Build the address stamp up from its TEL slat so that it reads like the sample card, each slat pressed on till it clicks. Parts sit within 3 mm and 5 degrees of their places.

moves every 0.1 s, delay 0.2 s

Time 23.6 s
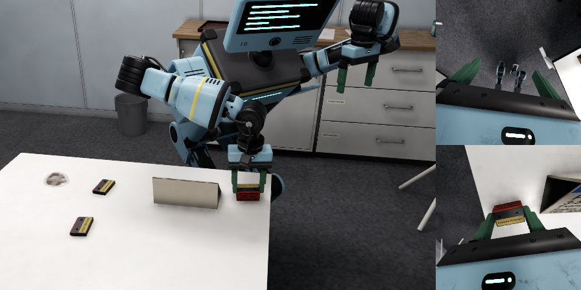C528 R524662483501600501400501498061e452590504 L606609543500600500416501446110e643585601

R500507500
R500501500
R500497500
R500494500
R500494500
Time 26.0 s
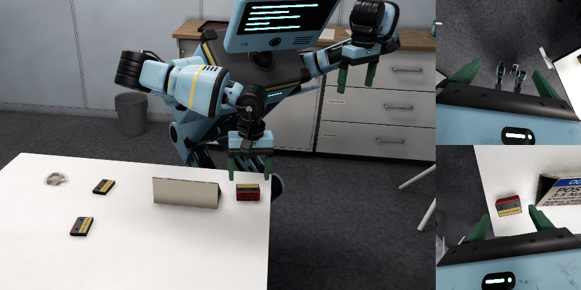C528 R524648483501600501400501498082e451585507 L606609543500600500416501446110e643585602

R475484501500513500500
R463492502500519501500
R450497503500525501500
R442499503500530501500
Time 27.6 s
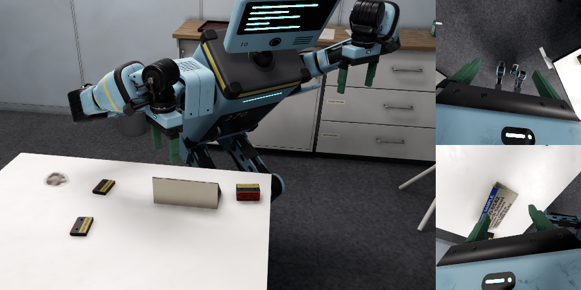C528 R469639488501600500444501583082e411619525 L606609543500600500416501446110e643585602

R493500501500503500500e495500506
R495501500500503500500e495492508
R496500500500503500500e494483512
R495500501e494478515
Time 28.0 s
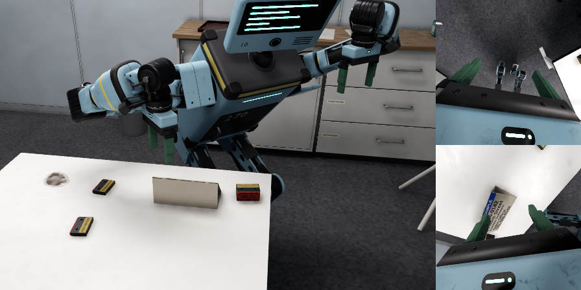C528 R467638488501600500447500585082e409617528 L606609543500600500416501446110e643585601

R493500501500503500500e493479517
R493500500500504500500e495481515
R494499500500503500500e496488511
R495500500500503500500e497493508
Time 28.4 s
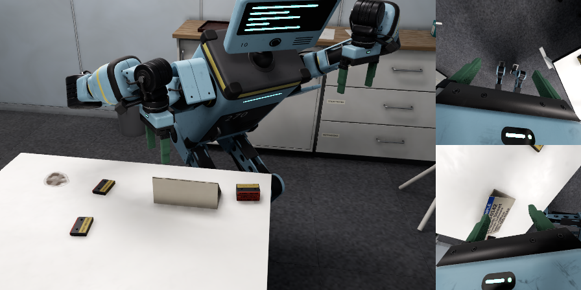C528 R464639489500600500451500587082e407608534 L606609543500600500416501446110e643585601

R495500500500503500500e497493508
R494500501500503500500
R494500501500503500500
R495500500500503500500
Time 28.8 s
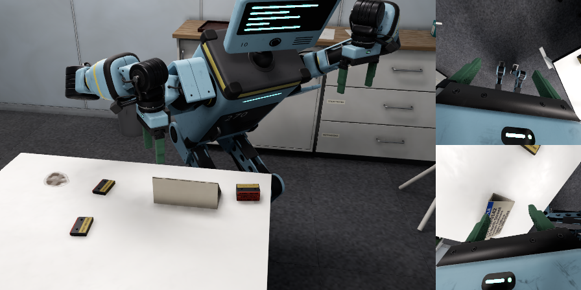C528 R462639489501600501456500590082e406605538 L606609543500600500416501446110e643585601

R495500500500502500500
R494500500500502500500
R484501501500508500500
R464504503500520500500
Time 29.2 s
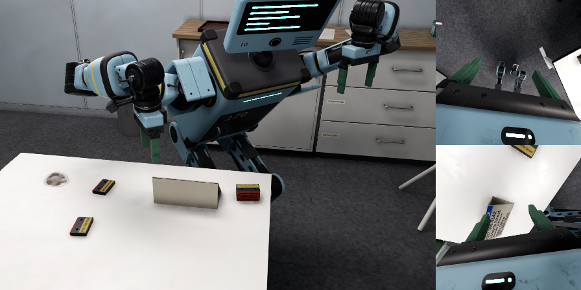C528 R459639489501600500459500591082e405603540 L606609543500600500416501446110e643585601

R447508505500528500500
R440514505500530500500
R444521504500529501500
R454528503500524501500
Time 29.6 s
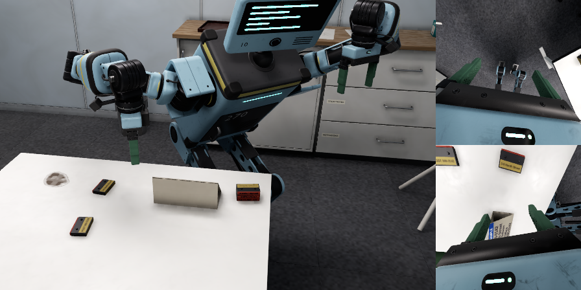C528 R439643491501600501494499600082e401597558 L606609543500600500416500446110e643585602

R466530502500518501500
R480529502500511501500
R490525501500505501500
R496518500
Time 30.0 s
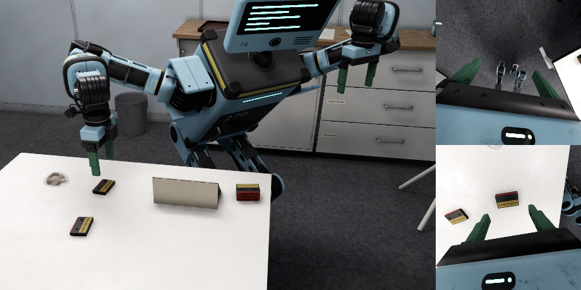C528 R424655493501600501522499597082e400596566 L606609543500600500416501446110e643585601

R499510500
R500505500
hold
hold
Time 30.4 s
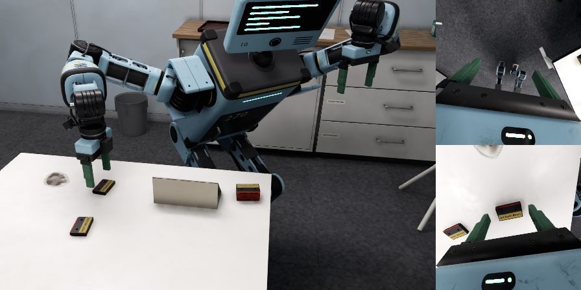C528 R423660493500600501523499597082e400597566 L606609543500600500416501446110e643585601

hold
R502503500
R503506499
R503509499
R503511500499500500500
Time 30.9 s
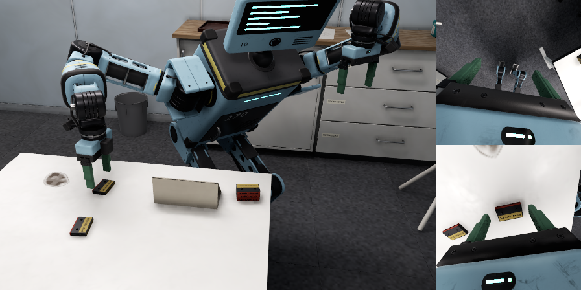C528 R424662493500600501523499597082e400597566 L606609543500600500416501446110e643585601

R502512500
R501511500
R500507499
R500503499
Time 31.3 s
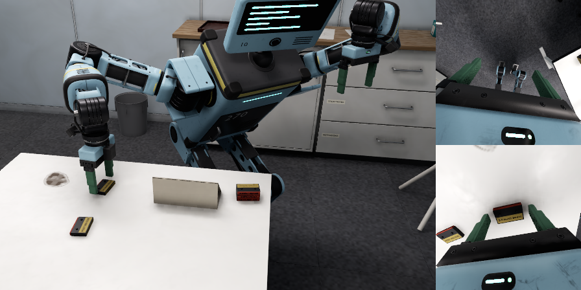C528 R425667493500600500523500597082e399598565 L606609543500600500416501446110e643585601

R500501500
hold
hold
R500500500500500500464
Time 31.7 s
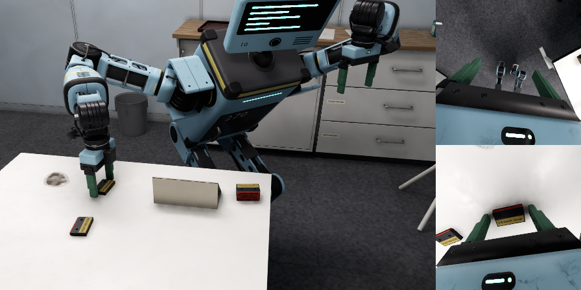C528 R425668493500600500523500597082e399598565 L606609543500600500416501446110e643585601

hold
R500501500
hold
hold
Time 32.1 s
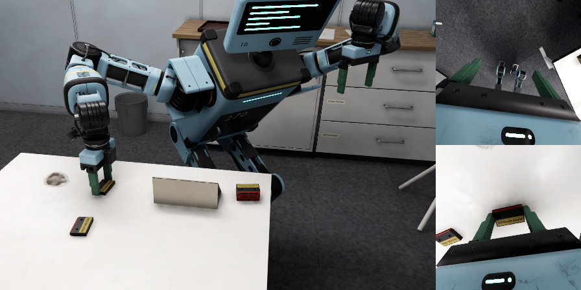C528 R425668493500600500523500597061e399598565 L606609543500600500416501446110e643585601

hold
R500496500
R500490500
R500479500
R501470501
R506465501500497499500
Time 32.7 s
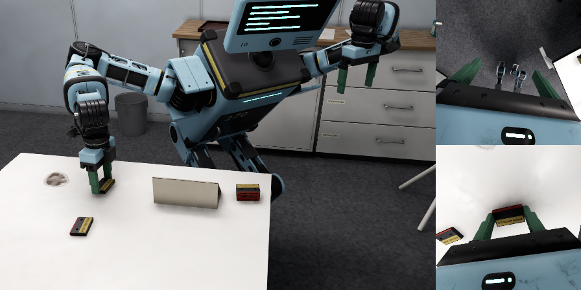C528 R425663493500600500523500597061e400597565 L606609543500600500416501446110e643585601

R514463500500493499500
R527463500500486500500
R540466500500479500500
R551474501501473500500e504508469
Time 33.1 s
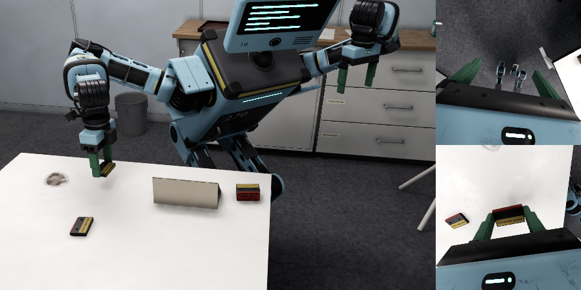C528 R429649493501600499516500599061e401595564 L606609543500600500416501446110e643585601

R558483501501469500500e506514459
R555492500500471500500e508517456
R550497500500474500500
R545499500500476500500
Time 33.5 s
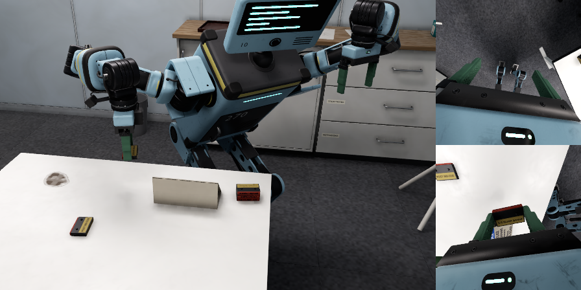C528 R451639492500600500475500597061e403599548 L606609543500600500416501446110e643585601

R536501500500481500500
R528501500500485499500e512503479
R526499501500487499500e512482491
R526498501500487500500e514468497
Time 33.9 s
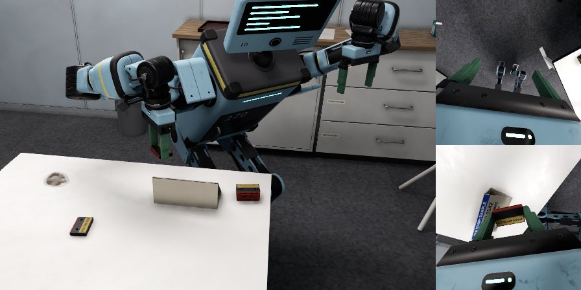C528 R468639492500600500446500584061e408606533 L606609542500600501416501446110e643585601

R528499500500485499500e518461500
R540500499500479499500e528456495
R552499500499474499500e539457487
R560500500499470499500
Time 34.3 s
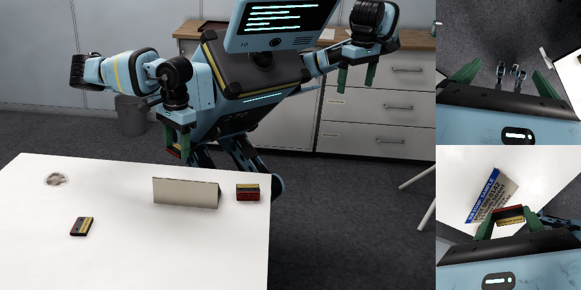C528 R483638492500600500425500566061e417589531 L606609543501600500416501446110e643585601

R564500501500467499500
R563501501500467499500
R557501501500470499500
R544503501500477499500
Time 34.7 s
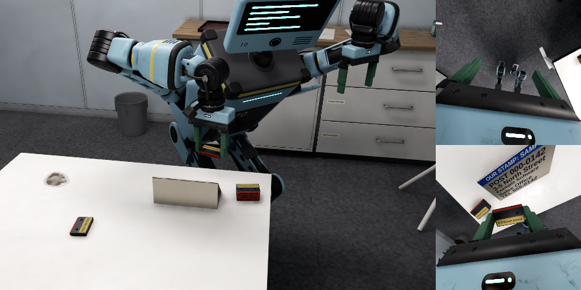C528 R505638491499600500405499531061e439575521 L606609543500600500416501446110e643585601

R530506500500484499500e523504486
R517512499499491499500e511509487
R508519499500496499500
R503522500
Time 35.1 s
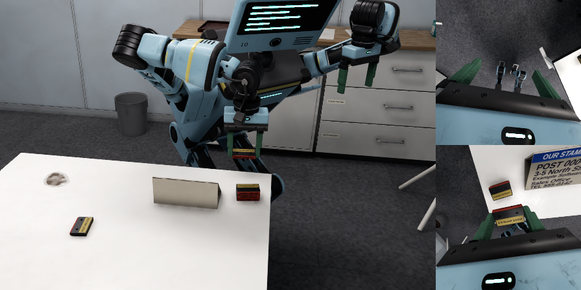C528 R522640491500600500400500500061e451576514 L606609543500600500416501446110e643585601

R500522500
R500517499
R500513500
R500507500
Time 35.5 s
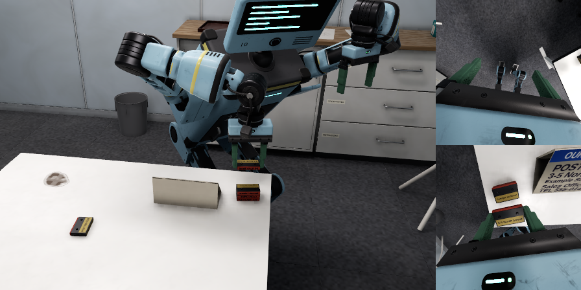C528 R523650491500600500400500498061e452578511 L606609543500600500416501446110e643585601

R500503500
hold
hold
R500501496
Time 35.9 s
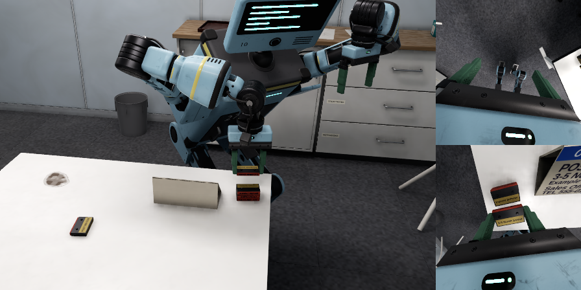C528 R524652491501600500400501498061e452579511 L606609543500600500416501446110e643585601

R500501492
R500503487
R501504484
R501506485
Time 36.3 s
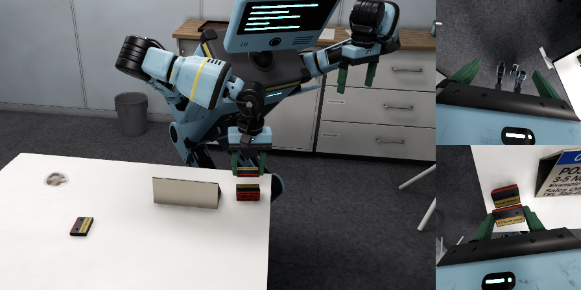C528 R523653488501600500400501498061e452580510 L606609543500600500416501446110e643585601

R501508490
R500508495
R500507498
R500505500
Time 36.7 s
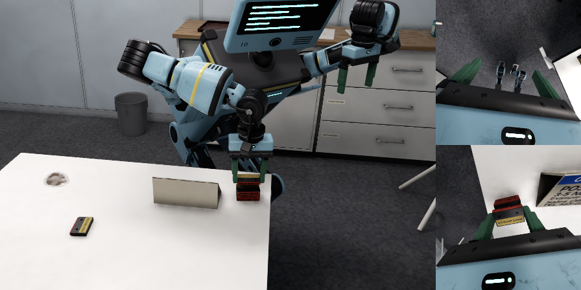C528 R524656483500600500400500498061e454581508 L606609543500600500416501446110e643585601

R500503500
hold
hold
hold
